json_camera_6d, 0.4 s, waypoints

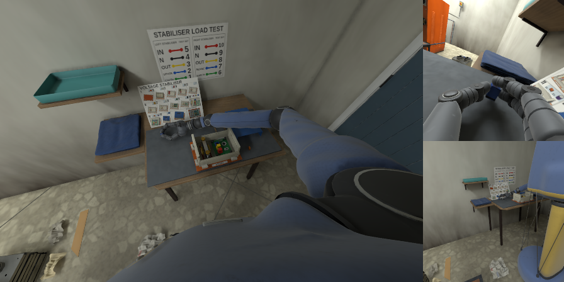R -336 -55 987, -96 27 7, -24 -93 27, 7, tips 0 -17 176, 15 6 176, -15 20 178. Base. Head -17 53. Camera 1587, 0 -60 -80
{"arm": {"position": [-0.336, -0.055, 0.987], "rotation": [-0.137, -0.244, -0.960, -0.240, -0.932, 0.271], "gripper": 0.007, "thumb": [0.000, -0.017, 0.176], "index": [0.015, 0.006, 0.176], "middle": [-0.015, 0.020, 0.178]}, "base": [0.000, 0.000, 0.000], "head": [-0.298, 0.920]}

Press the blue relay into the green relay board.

{"arm": {"position": [-0.336, -0.052, 0.991], "rotation": [-0.148, -0.244, -0.958, -0.237, -0.932, 0.274], "gripper": 0.000, "thumb": [0.000, -0.011, 0.174], "index": [0.015, 0.006, 0.175], "middle": [-0.015, 0.011, 0.174]}, "base": [0.000, 0.000, -0.001], "head": [-0.300, 0.920]}
